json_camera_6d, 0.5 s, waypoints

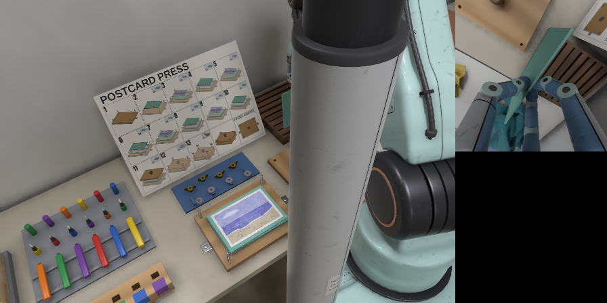R 217 -186 943, 16 74 65, -49 -51 70, 0, tips 0 -10 146, 6 4 146, -6 4 146. Base. Camera 1559, -8 -66 -75
{"arm": {"position": [0.217, -0.186, 0.943], "rotation": [-0.857, 0.429, -0.287, -0.492, -0.511, 0.704], "gripper": 0.000, "thumb": [0.000, -0.010, 0.146], "index": [0.006, 0.004, 0.146], "middle": [-0.006, 0.004, 0.146]}, "base": [0.000, 0.000, 0.000]}

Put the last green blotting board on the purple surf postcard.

{"arm": {"position": [0.184, -0.108, 0.877], "rotation": [-0.857, 0.428, -0.289, -0.454, -0.360, 0.815], "gripper": 0.000, "thumb": [0.000, 0.000, 0.141], "index": [-0.006, -0.004, 0.138], "middle": [0.006, -0.004, 0.138]}, "base": [0.000, 0.000, 0.000]}
